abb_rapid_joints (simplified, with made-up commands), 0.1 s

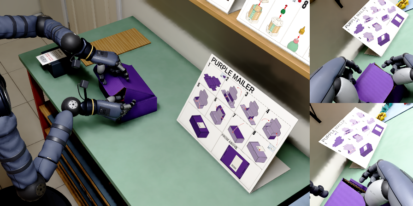R joints 4 15 -36 120 -44 -65 142, 543 -111 106, 86 45 -23, 43 -89 -11, 10, tips 13 31 124, 15 69 125, 7 44 69, -10 41 62, -22 40 56. L joints 65 21 -71 115 27 -81 59, 523 -44 160, 23 -10 -97, -88 40 -25, 50, tips 14 -1 124, 15 -89 126, 7 -44 74, -10 -41 66, -22 -39 59. Torso joints 681. Base. Camera 96 -1261 1182, 33 67 -67, 90 -44 -1
T_ROB_R: MoveAbsJ [4.2,15.2,-36.5,120.3,-43.6,-65.0,141.7], v10, fine, tool0;
T_ROB_R: g_MoveTo 10.4;
T_ROB_R: Set_thumb [13.1,31.0,124.2];
T_ROB_R: Set_index [14.9,69.1,125.1];
T_ROB_R: Set_middle [6.6,43.7,69.1];
T_ROB_R: Set_ring [-10.2,41.2,61.7];
T_ROB_R: Set_little [-21.9,39.9,56.0];
T_ROB_L: MoveAbsJ [65.3,21.3,-71.4,115.1,27.1,-81.2,59.3], v10, fine, tool0;
T_ROB_L: g_MoveTo 50.1;
T_ROB_L: Set_thumb [14.1,-1.3,123.9];
T_ROB_L: Set_index [15.4,-89.0,125.7];
T_ROB_L: Set_middle [6.6,-43.8,74.2];
T_ROB_L: Set_ring [-10.0,-40.5,65.6];
T_ROB_L: Set_little [-21.6,-38.7,59.4];
Set_torso [681.0];
Set_base [0.0,0.0,0.0];

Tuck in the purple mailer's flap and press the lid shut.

T_ROB_R: MoveAbsJ [4.3,15.1,-36.5,120.3,-43.4,-65.5,141.4], v20, fine, tool0;
T_ROB_R: g_MoveTo 26.7;
T_ROB_R: Set_thumb [16.1,14.7,123.1];
T_ROB_R: Set_index [15.1,71.2,125.1];
T_ROB_R: Set_middle [6.6,43.4,72.7];
T_ROB_R: Set_ring [-10.2,39.7,64.6];
T_ROB_R: Set_little [-21.7,40.0,57.0];
T_ROB_L: MoveAbsJ [65.1,21.4,-71.5,115.1,26.6,-80.8,59.4], v10, fine, tool0;
T_ROB_L: g_MoveTo 47.1;
T_ROB_L: Set_thumb [15.7,-4.8,124.5];
T_ROB_L: Set_index [15.4,-89.2,125.7];
T_ROB_L: Set_middle [6.6,-43.8,74.3];
T_ROB_L: Set_ring [-10.1,-40.6,65.4];
T_ROB_L: Set_little [-21.3,-38.6,59.5];
